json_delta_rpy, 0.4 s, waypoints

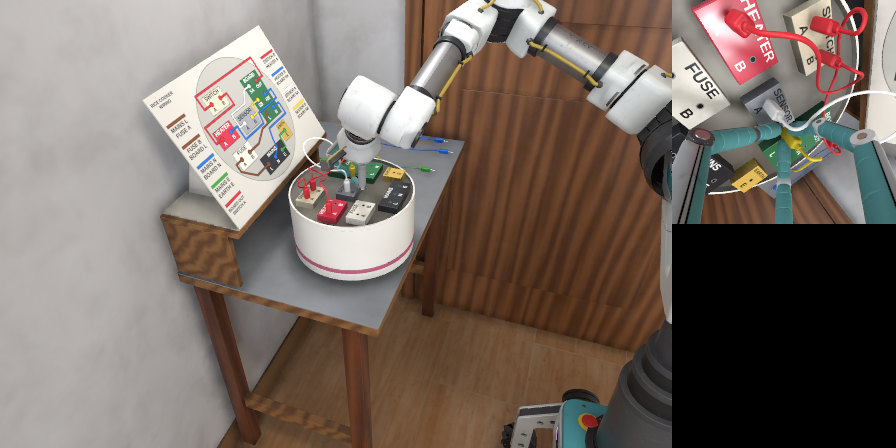R 667 -148 935, 27 -51 -82, 42 -70 58, 9, tips 0 -10 200, 10 6 200, -10 6 200. Base. Camera 351 764 1553, 29 -73 -61, -94 -32 -7

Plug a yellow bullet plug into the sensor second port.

{"arm": {"position": {"x": 0.4, "y": 1.6, "z": -8.5}, "rotation": {"roll": 0.3, "pitch": -0.2, "yaw": 0.0}, "grip": 0.00, "thumb": {"thumb_x": 0.0, "thumb_y": -0.2, "thumb_z": 0.1}, "index": {"index_x": -14.1, "index_y": -1.5, "index_z": -4.3}, "middle": {"middle_x": 16.5, "middle_y": -2.6, "middle_z": -5.0}}, "base": {"forward": -0.4, "left": 0.2, "turn_left": 0.0}}
